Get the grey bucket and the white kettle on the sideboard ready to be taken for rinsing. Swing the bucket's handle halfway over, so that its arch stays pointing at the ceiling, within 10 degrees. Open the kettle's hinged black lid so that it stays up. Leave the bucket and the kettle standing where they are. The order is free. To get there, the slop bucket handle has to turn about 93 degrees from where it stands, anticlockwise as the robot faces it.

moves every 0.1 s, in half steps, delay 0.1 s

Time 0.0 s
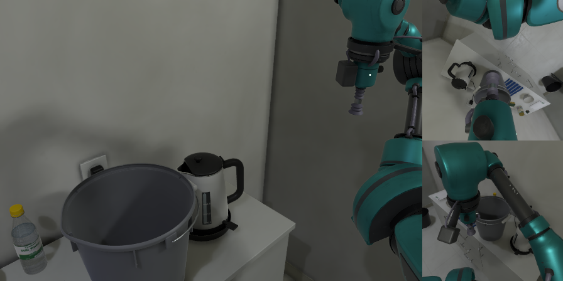C529 R562569397500600500508500400040e609559437

hold
R487508509496504501500e487510517
R468520523491510504500e465526541
R448534537485516507500e460540555
R432544548479522508500e466548554
R424548551475524509500e473554550
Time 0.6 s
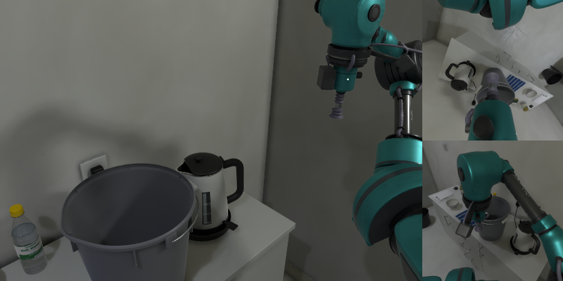C529 R553574403496600491498491400040e603564444

R425550553476524511500e475556548
R425550553478524510500e474558544
R424552551477524509500e473560540
R422552552477524509500e474562536
R425552553476524511500e476564531
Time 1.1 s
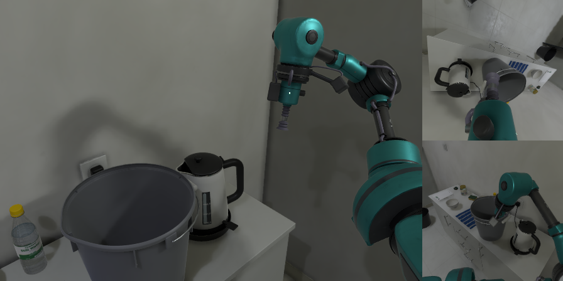C529 R530590419482593469476466409040e594583459

R424552551478524510500e471572530
R424552551478526510500e465578527
R424554551478526510500e468582523
R426556551478524510500e474574515
R428556551477524509500e483548507
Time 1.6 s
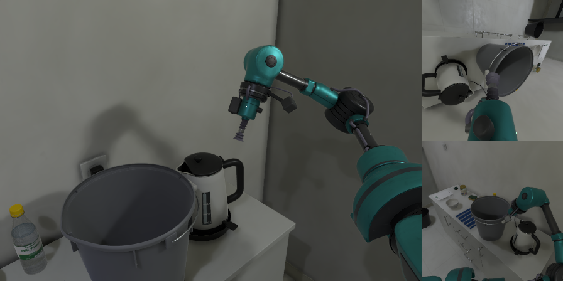C529 R510605434464582455461444427040e585603465

R428556551477524509500
R430560548478524510500
R432564548476526511500
R441560542480524510500
R457550531485518507500
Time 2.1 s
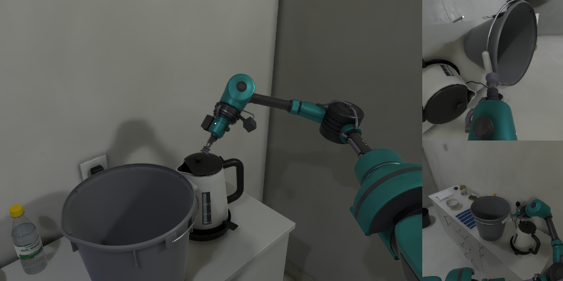C529 R491622447447568449453427451040e583609466

R475532519491512504500
hold
hold
hold
R500500500
R500506498
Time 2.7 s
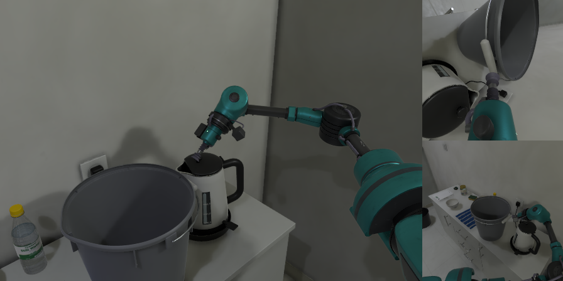C529 R488626449443565449452424457040e583610466

R501526494498498500500
R498548488
R487564484
R479566478
R477554476
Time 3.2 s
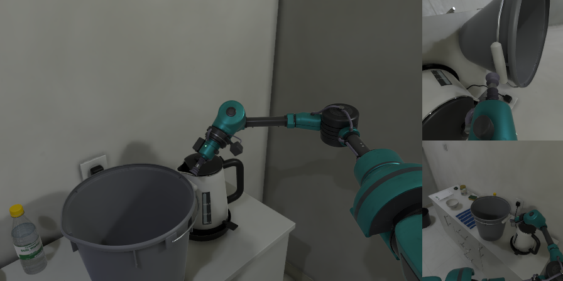C529 R486637446444564448452423457040e583611466

R478538480
R481522485
R485510487
R490498490
R495486493504500497500
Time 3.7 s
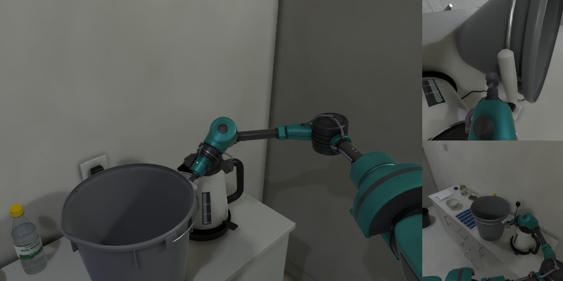C529 R481645441444564448452423457040e578617465

R500470498510498490500
R505458503519498482500
R503446504522500477500
R498436498520502478500
R490428492512502488500
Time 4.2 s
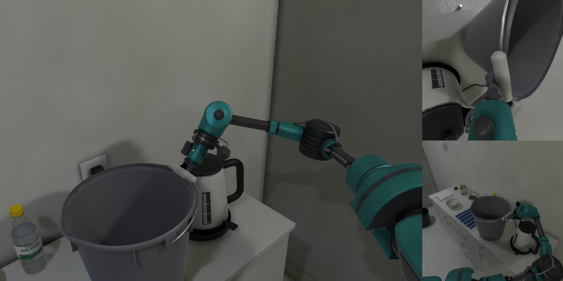C529 R481634441454578457443437447040e570620464

R482422483
R473422475502500498500
R465424466
R455432458
R450442453
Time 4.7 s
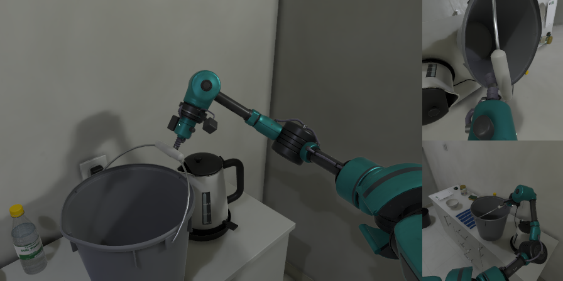C529 R474613435457581460440442445040e552619456

R445456448
R443468446
R447480449
R455490456
R461496465
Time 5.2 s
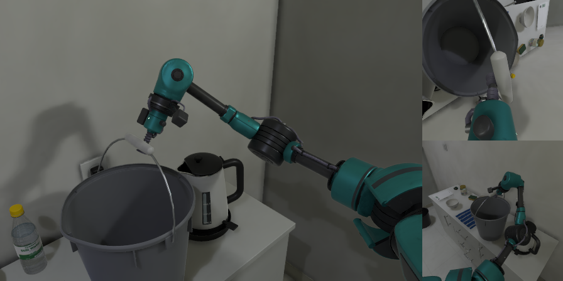C529 R459604421457581460440442445040e535610442

R468500472
R477500478
R485500487
R493500493
hold
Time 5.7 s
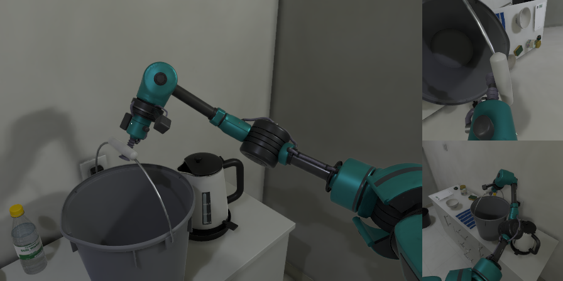C529 R452604415457581460440442445040e530607435

hold
R500500502
R510502510502504498500
R523502522503510493500
R534506538504518487500
R542510549505522483500
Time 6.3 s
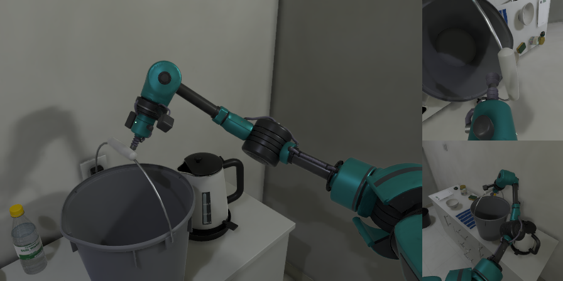C529 R456604418458583464435444448040e531607437

R548516558504526481500
R553520565506528480500
R554524567506528478500
R552526567506530478500
R549528566508530478500
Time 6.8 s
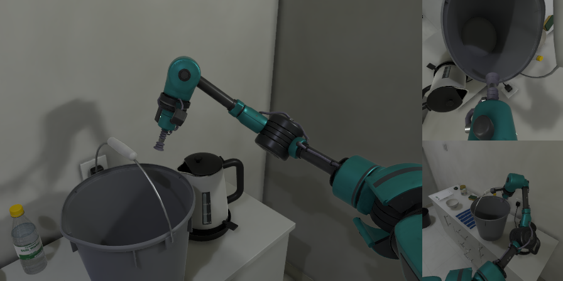C529 R471610437468592480413462468040e542609449

R549530566508528478500
R547534566506528478500
R547538564506528478500
R545542563506530478500
R542546561508530478500
